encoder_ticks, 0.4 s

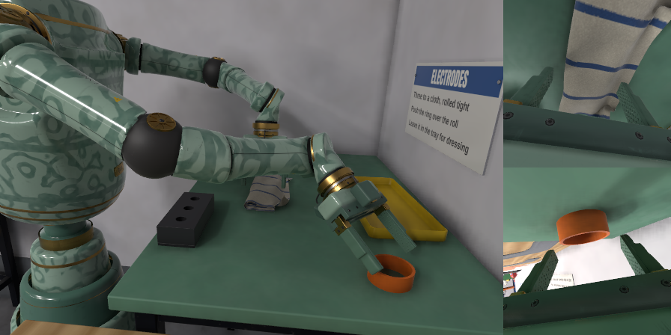R joints 68 21 -67 57 36 -98 -59, 694 -340 904, 49 -65 -58, 80 60 1, 90. L joints 88 14 -97 78 113 -84 -10, 514 11 894, -2 -17 -99, 99 -13 0, 92. Torso joints 328. Base. Camera 457 -791 1184, 3 95 -30, 100 -2 3
2821,2290,1290,2691,2458,935,1381,90,3054,2209,946,2937,3332,1087,1939,92,328,0,0,2048

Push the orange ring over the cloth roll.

2813,2269,1268,2630,2429,999,1378,90,3040,2202,929,2921,3315,1116,1922,58,328,0,0,2048
